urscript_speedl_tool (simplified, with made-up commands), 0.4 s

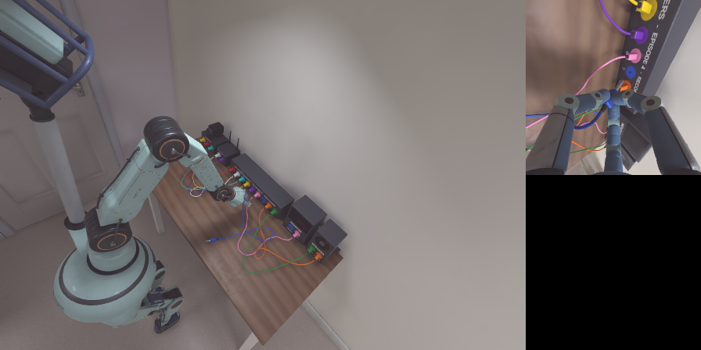R 90 965 717, 55 75 38, 74 -64 20, 7, tips 0 -14 145, 6 3 143, -12 7 146. Base. Camera 1889, 13 72 68, 98 -18 0

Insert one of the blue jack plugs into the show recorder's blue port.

speedl(in_tool([-0.004, 0.005, 0.076, -0.23, 0.18, 0.57]), a=5)
rq_move(255)
set_thumb([0.000, 0.000, -0.002])
set_index([0.000, -0.003, -0.003])
set_middle([0.000, 0.000, 0.000])
set_base([0.000, 0.000, 0.000])
